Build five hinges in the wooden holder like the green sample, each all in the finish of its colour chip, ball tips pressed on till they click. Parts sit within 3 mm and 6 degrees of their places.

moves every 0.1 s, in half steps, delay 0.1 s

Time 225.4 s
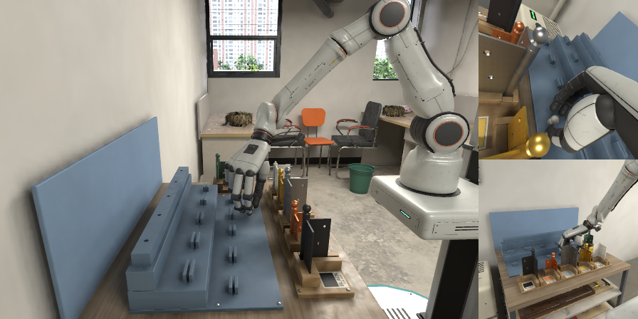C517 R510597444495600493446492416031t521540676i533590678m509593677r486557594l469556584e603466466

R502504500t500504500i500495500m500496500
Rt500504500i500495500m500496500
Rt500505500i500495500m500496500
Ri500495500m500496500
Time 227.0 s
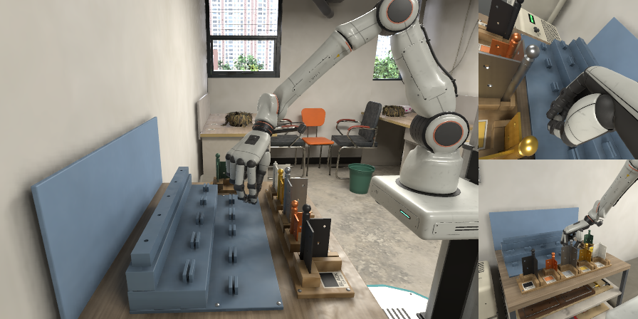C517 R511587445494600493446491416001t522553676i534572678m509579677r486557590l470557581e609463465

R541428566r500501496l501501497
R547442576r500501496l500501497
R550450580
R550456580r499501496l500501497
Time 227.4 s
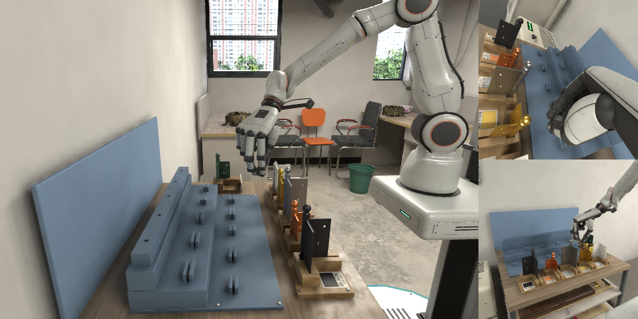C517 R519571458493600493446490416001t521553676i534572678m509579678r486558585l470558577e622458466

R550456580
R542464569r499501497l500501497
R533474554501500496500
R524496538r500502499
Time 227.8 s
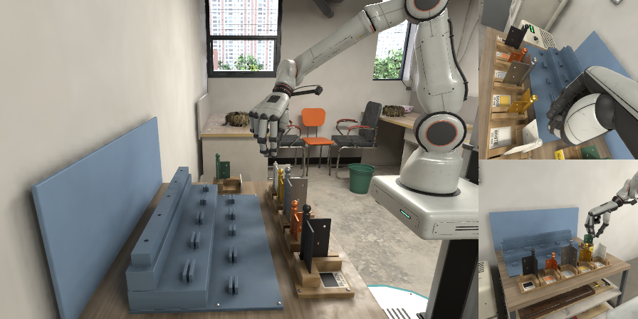C517 R529562475493599492446490417001t521553676i534572678m509579678r486558581l469559574e630456468

R515514524
R508516512
R503506505t501508498i499496499m499494498r499502499
hold
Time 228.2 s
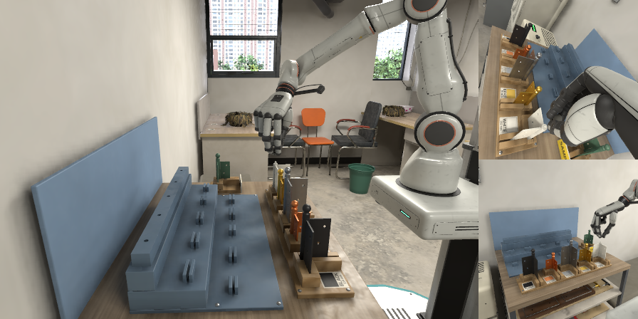C517 R532563481494600492446490417001t521553676i534572678m509579678r486560580l469560572e630456469

R502500498500500498500
hold
hold
hold
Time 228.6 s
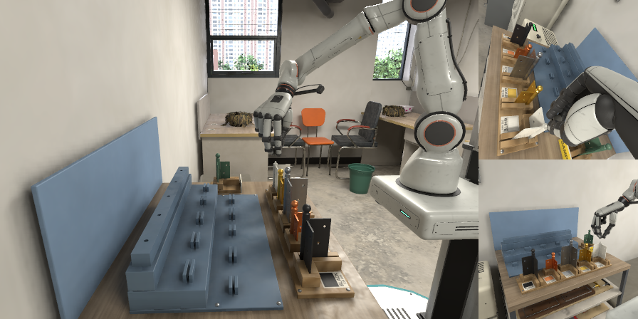C517 R533563481495600493446491417002t522552676i534572678m508578678r485561579l469560572e629456469

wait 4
R502500498
R502506498502500500500
R504510499
R504510501502500502500
R504510501503500503500
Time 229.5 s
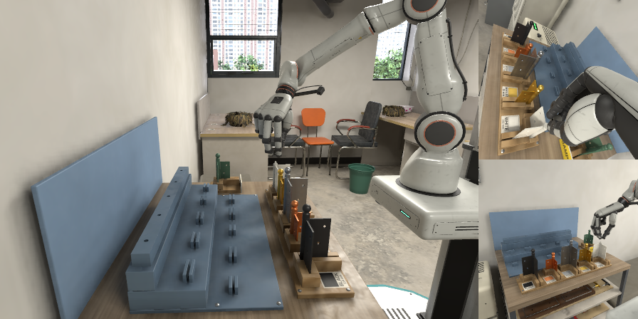C517 R533564480495600493446492416002t522552676i534572678m508578678r485561579l469560572e629456469

R502508500
R502510498
R502510500
R502510500
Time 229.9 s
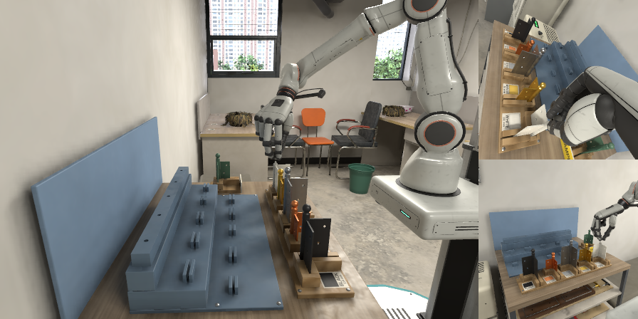C517 R533567481494600495446493416002t522552676i534572678m508578678r485561579l469560572e629456469

R502508500
R502508498
R502506500
R502498500t501511497i498495498m500495497
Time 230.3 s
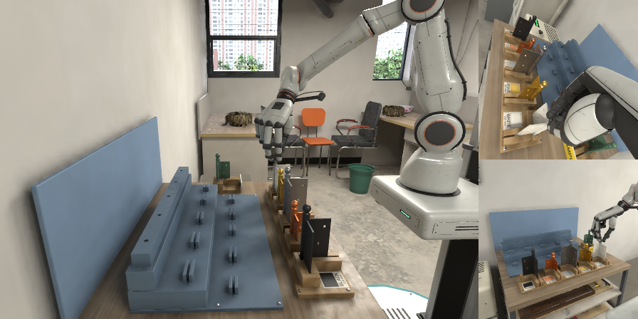C517 R533569481494600495446493416002t522552676i534572678m508578678r485561579l469560572e628456469

hold
Rm500494497
R500498500
hold
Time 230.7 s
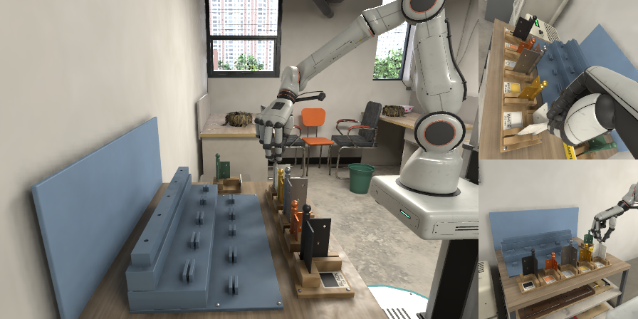C517 R533569481494600495446493416001t522552676i533572678m509578678r485561579l469560572e629456469

hold
R500502498
R500504498
R502508500
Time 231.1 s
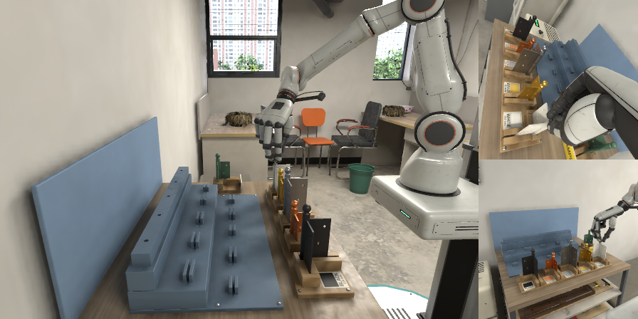C517 R533569481494600495446493416001t522552676i533572678m509578678r485561579l469560572e628456469

R502512500t501512497i498494498
R502516500t501514496m500493497
R502518498
R502518498i499494497
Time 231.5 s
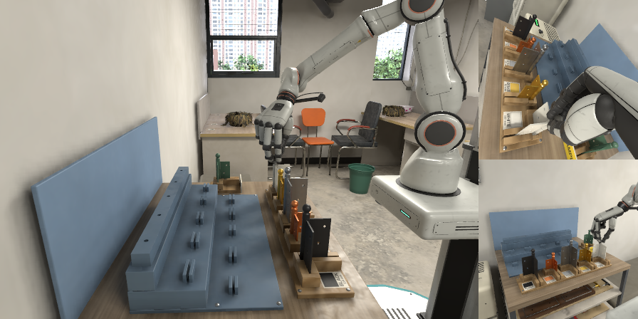C517 R533570481494600495446492416001t522553676i533572678m509578677r485561579l469560572e628456470

R502518498
R502516500
hold
hold
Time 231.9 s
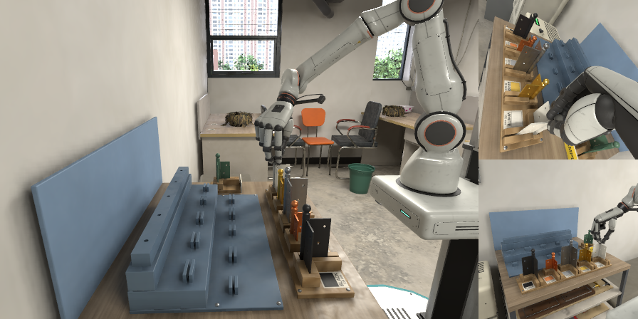C517 R533571481494600495446492416000t522552677i534571677m509578677r485561579l469560572e627456470

R502504498t500510497i498496499m500495498
R502496498t500504499i499499500m500498500
R502496498t500499500i500500499m500501500
Rt500499500i500501499
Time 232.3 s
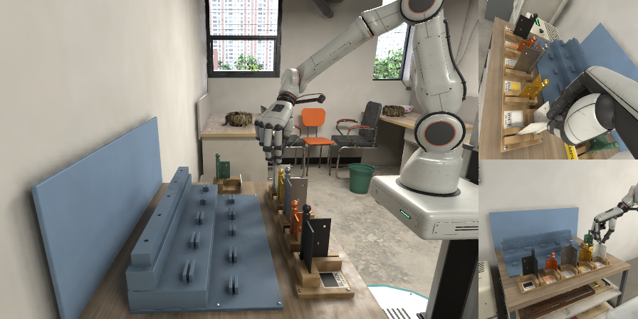C517 R533570481494600495446493416002t522552677i533572678m509578678r485561579l469560572e628456470

Rt500498499i500502499m500502499
R500494500t500498500i500502500m500502500
R500474500t500495500i501508501m500506500r500499502l500499502
R504450501t500490500i501515501m500513500r500500505l500500504
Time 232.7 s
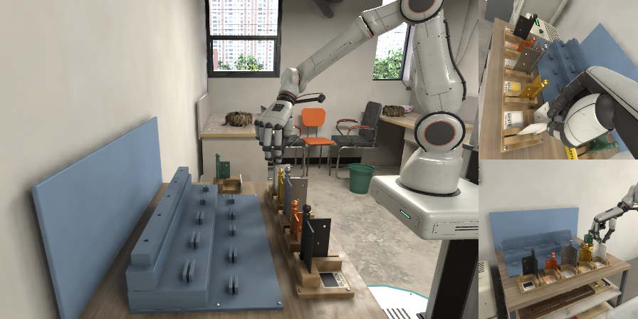C517 R533570481494600495446493416007t522549676i534574677m509581677r485561579l469560572e628456470

R518428502t500483500i500520501m500520500r500498505l500498505
R537420500t500482500i499516500m500519500r500497509l501497508
R559430501t500483500i499520500m500515500
R573448502t500492500r500501505l501500504
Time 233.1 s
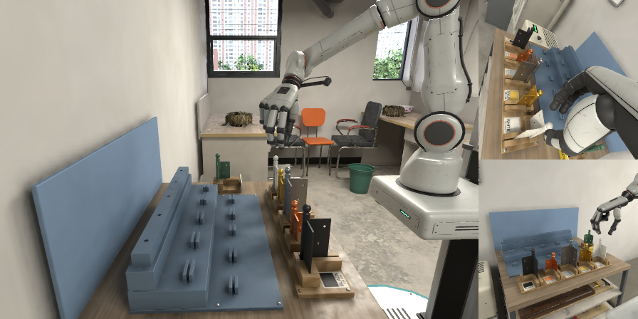C517 R538554481493600495446492416046t522531677i534595678m509602677r485558588l469556580e636454465

R567464502r500500503l501500502
R549476500r500500503l501500502
R525490499r500499502
Rr500499502l501499502
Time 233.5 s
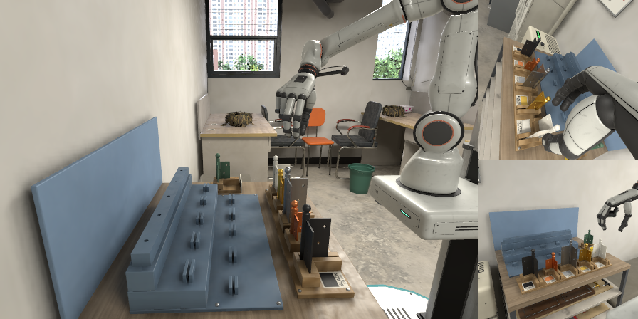C517 R550547481492600495446492416061t522525677i534607678m509607677r486558592l470556583e648453458

hold
hold
hold
hold
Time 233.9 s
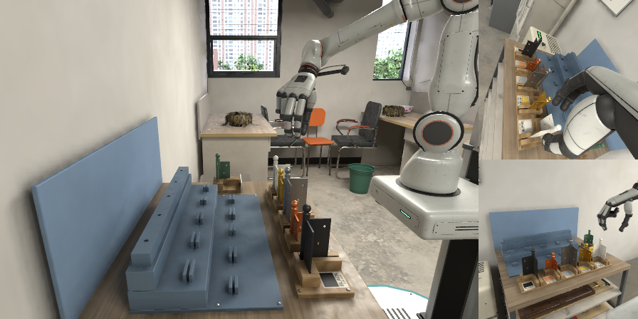C517 R551547481494600495446493416061t522525677i534607678m509607677r486557594l470555585e648453458

hold
hold
hold
hold
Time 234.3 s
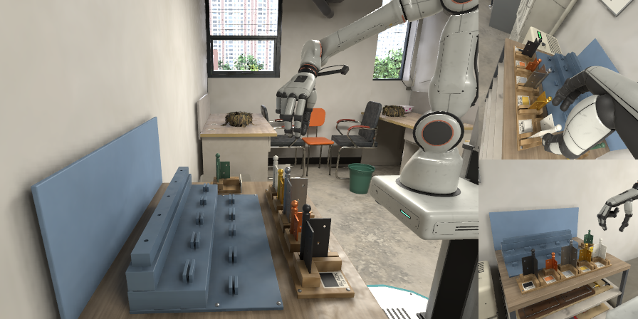C517 R551547481494600495446493416061t522525677i534607678m509607677r486557594l470555585e648453458

hold
hold
hold
hold
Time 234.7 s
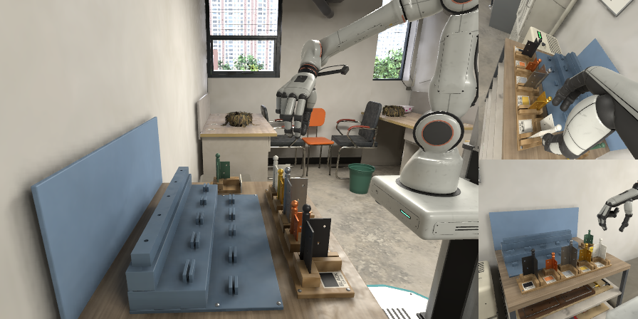C517 R551547481494600495446493416061t522525677i534607678m509607677r486557594l470555585e648453458

done
